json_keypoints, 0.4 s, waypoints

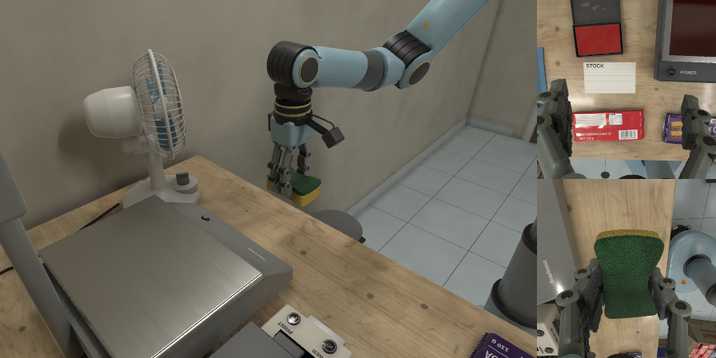R 495 -421 140, -1 0 -100, -100 1 1, 44. L 622 241 198, 36 0 -93, 0 -100 0, 104. Camera 952 -29 536, -59 -59 -54, -70 72 -2
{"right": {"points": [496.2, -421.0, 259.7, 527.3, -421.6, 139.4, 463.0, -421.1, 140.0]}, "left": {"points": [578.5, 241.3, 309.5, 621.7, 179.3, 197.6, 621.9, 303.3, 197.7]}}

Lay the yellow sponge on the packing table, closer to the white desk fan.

{"right": {"points": [488.7, -499.0, 297.0, 519.5, -499.3, 176.8, 456.9, -499.4, 177.1]}, "left": {"points": [566.2, 240.9, 304.4, 623.5, 178.7, 199.0, 623.7, 302.7, 198.9]}}
